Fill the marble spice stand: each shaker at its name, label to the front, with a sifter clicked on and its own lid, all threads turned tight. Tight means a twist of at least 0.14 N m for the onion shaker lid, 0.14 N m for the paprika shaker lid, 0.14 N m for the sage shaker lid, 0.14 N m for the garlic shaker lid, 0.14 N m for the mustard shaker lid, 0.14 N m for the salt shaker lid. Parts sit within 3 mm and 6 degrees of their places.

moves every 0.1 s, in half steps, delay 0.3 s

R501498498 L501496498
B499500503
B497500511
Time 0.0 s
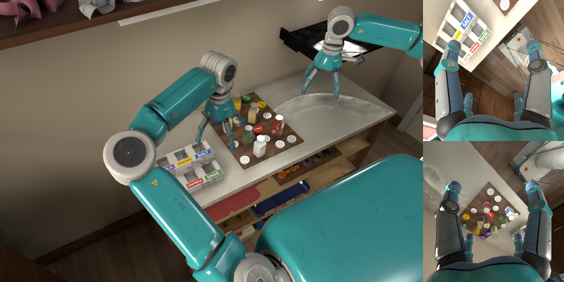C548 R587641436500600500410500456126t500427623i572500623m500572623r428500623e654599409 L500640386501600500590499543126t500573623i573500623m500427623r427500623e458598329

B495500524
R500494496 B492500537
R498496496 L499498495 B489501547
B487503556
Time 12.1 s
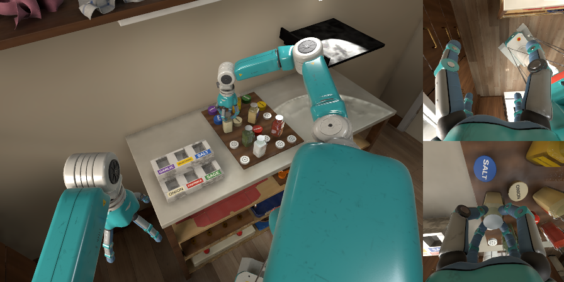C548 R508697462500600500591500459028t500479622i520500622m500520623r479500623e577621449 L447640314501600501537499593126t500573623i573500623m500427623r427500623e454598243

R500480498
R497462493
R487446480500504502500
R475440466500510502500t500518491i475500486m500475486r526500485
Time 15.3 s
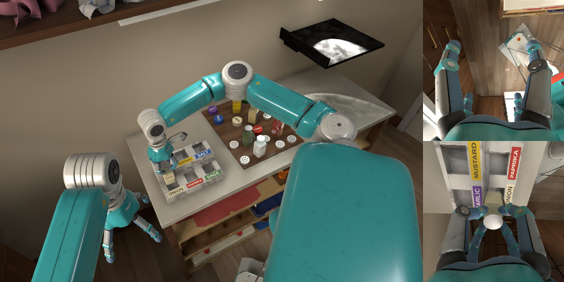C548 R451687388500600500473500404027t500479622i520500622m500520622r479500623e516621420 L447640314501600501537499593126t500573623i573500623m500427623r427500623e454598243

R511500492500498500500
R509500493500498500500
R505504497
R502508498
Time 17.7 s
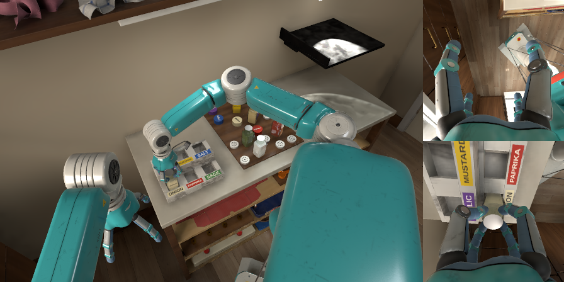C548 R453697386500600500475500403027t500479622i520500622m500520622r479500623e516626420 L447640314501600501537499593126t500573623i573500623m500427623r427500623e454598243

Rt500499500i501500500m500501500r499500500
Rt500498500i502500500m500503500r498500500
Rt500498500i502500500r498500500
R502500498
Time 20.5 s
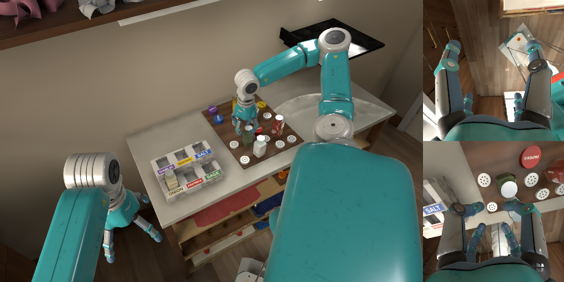C548 R529685434499600500588500452046t500470623i530500623m500530623r470500623e602610442 L447640314501600501537499593126t500573623i573500623m500427623r427500623e454598243

R587504553500460500500
R573504543500474498500
R552504530500488498500
R532502519500496500500
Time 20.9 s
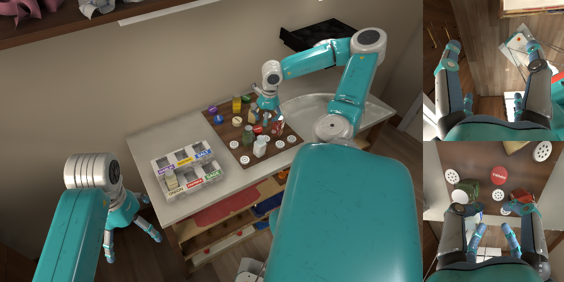C548 R549687446499600499599501483046t500470623i530500623m500530623r470500623e616608434 L447640314501600501537499593126t500573623i573500623m500427623r427500623e454598243

R517498511500498500500
R509498505
hold
R502498500
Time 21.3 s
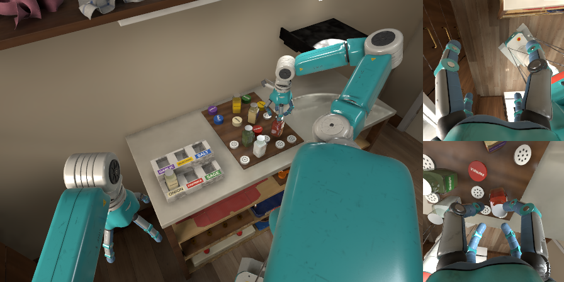C548 R561688454500600499600500496046t500470623i530500623m500530623r470500623e623606428 L447640314501600501537499593126t500573623i573500623m500427623r427500623e454598243

hold
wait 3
R504512503
R508526503
R508534503
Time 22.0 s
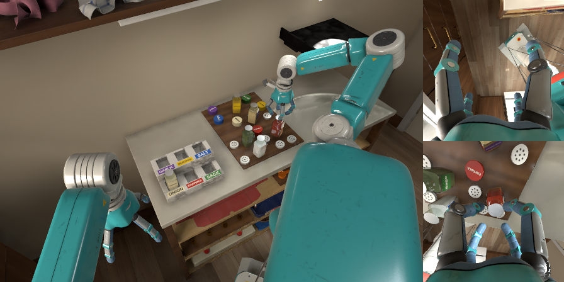C548 R562688454500600499600500496046t500470623i530500623m500530623r470500623e623606428 L447640314501600501537499593126t500573623i573500623m500427623r427500623e454598243

R506534503
R502526500
R502516500502500500500
hold
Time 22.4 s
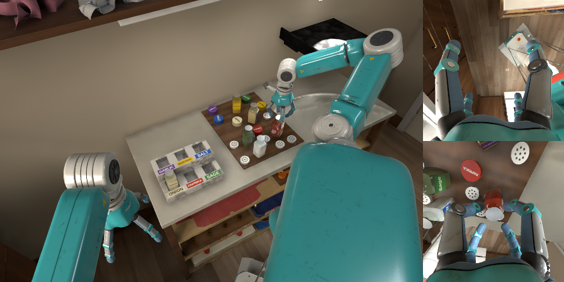C548 R563693455500600499600500496046t500470623i530500623m500530623r470500623e622606429 L447640314501600501537499593126t500573623i573500623m500427623r427500623e454598243

hold
hold
Rt500504500i496500500m500496500r504500500
hold
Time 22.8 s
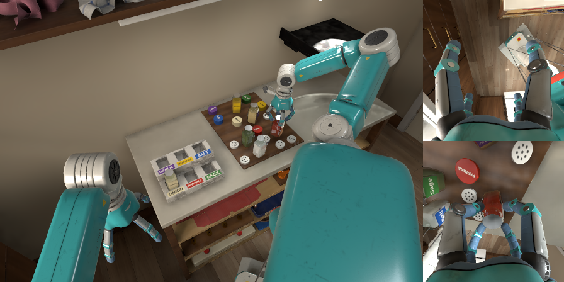C548 R563697455500600500600500496046t500470623i530500623m500530623r470500623e621606430 L447640314501600501537499593126t500573623i573500623m500427623r427500623e454598243

Rt500504500i496500500
Rt500504500i496500500m500496500r504500500
Rt500504500i496500500m500496500r504500500
Rt500504500i496500500
Rt500504500i496500500m500496500r504500500
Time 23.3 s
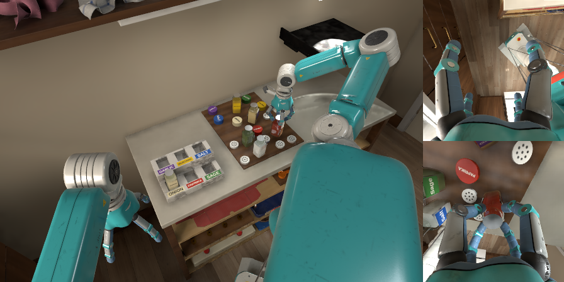C548 R563697455500600500600500496038t500474623i526500623m500526623r474500623e621606430 L447640314501600501537499593126t500573623i573500623m500427623r427500623e454598243

Rt500499500i496500500m500496500r504500500
Ri496500500r499500500
Rt500502500i499500500m500499500r501500500
Rt500512496i486500494m500487494r515500494
Rt500519491i476500487m500477487r525500487
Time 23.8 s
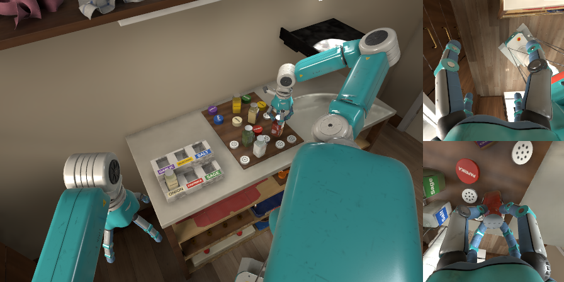C548 R563697455500600500600500496032t500477623i522500623m500522623r477500623e621606430 L447640314501600501537499593126t500573623i573500623m500427623r427500623e454598243

Rt500518491i476500486m500475486r525500486
Rm500476487r524500487
Ri477500487
hold
hold
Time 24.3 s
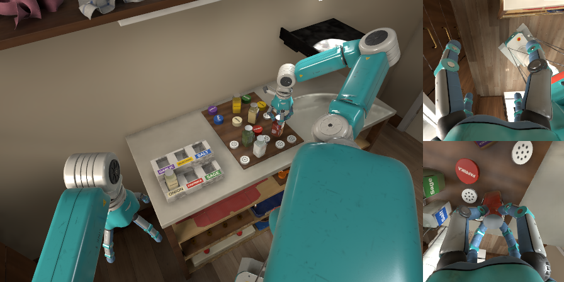C548 R563697455500600500600500496028t500479623i520500622m500521622r479500622e621606430 L447640314501600501537499593126t500573623i573500623m500427623r427500623e454598243

R500482498
R498462498
R493442493500504500500e518500485
R485428490500510500500t500518490i476501486m500475486r525501486e518502486
R476426484500518500500t500520489i473501484m500473484r528501484
R467432477500528500500t500522487i470501481m500470481r531501481
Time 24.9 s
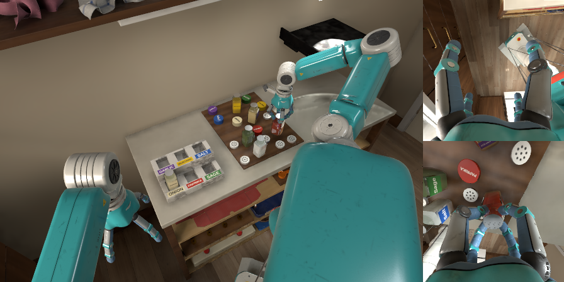C548 R562692455500600500600500496028t500479623i520500622m500520622r479500622e623606428 L447640314501600501537499593126t500573623i573500623m500427623r427500623e454598243

R454442469498536500500t500523486i469501479m500469479r532501479
R443448463498540500500i469501479r532501479
R433454458500544500500i469501479r532501479
R426462451500548500500
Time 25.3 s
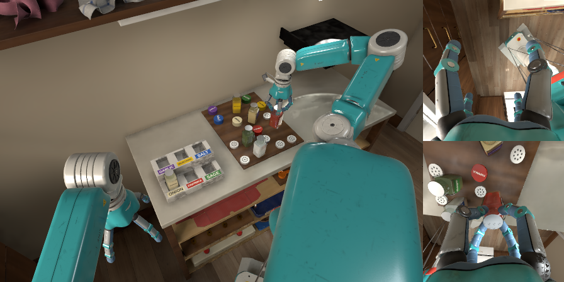C548 R558679452500600500599500483027t500480623i520500622m500520622r479500622e624606427 L447640314500600501537499593126t500573623i573500623m500427623r427500623e454598243

R419470448500552500500i469501480m500469480r532501480
R411474444500554500500i469501480r532501479
R404482439500558500500i469501480r532501479
R400488435502560500500i469501480r532501479
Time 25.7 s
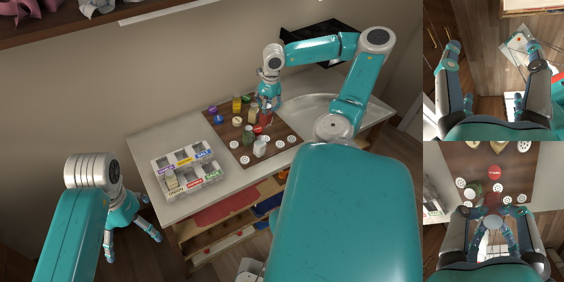C548 R541669441500600500586500448027t500480622i520500622m500520622r479500622e612607436 L447640314500600501537499593126t500573623i573500623m500427623r427500623e454598243

R397494432502562500500i469502480r532502479
R393496430500564500500i469502480r532502479e367512523
R391500429500566502500i469502480r532502479e364504506
R391504429502566502500i469502480m501469480r532502479
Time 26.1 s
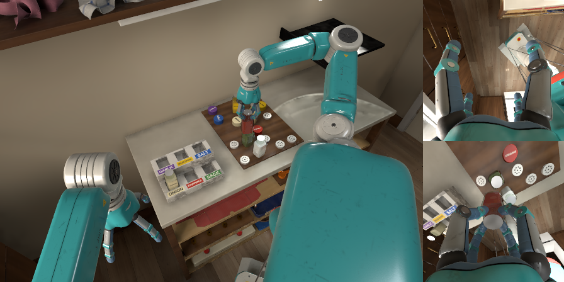C548 R523666430500600500561500421027t500480622i520500622m500520622r479500622e595609444 L447640314500600501537499593126t500573623i573500623m500427623r427500623e454598243

R391510429500566500500i469502480m501469480r532502479
R393512432500566500500i469502480m501469480r532502479
R400520435502562502500i469502480m501469480r532502479
R412528441502556502500i469502480m501469480r532502479
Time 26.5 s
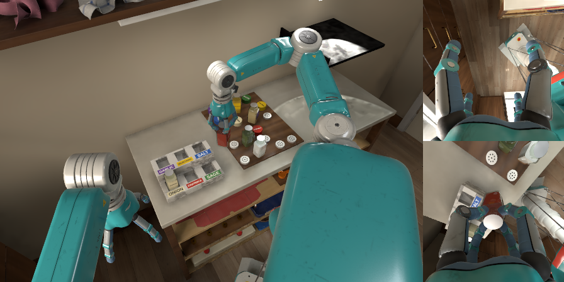C548 R500667414500600500519500402027t500480622i520500622m500520622r479500622e566611446 L447640314500600501537499593126t500573623i573500623m500427623r427500623e454598243

R430538453500548502500i469502480m501469480r532502479
R446546466500540502500i469502480m501469480r532502479
R471556480500528502500i469502480m501469480r532502479
R489556490500516502500i469502480m501469480r532502479
